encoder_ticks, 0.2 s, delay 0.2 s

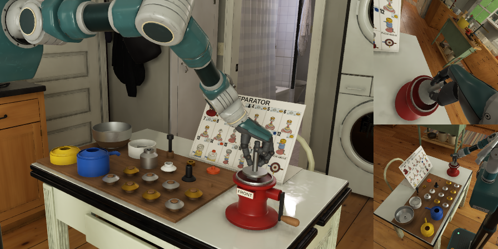R joints -4 97 -34 98 37 -40 98, 414 -579 947, 4 -1 -100, 62 -78 4, 13, tips 15 31 125, 24 60 126, 6 59 125, -10 43 56, -22 41 51. Torso joints 814. Camera -517 -962 1329, 80 53 -27, 56 -83 2
1998,3149,1658,3167,2474,1592,3158,13,15,31,125,24,60,126,6,59,125,-10,43,56,-22,41,51,814

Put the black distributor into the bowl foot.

2021,3246,1650,3221,2557,1596,3153,50,15,12,124,23,81,125,6,80,125,-10,41,64,-21,40,57,814
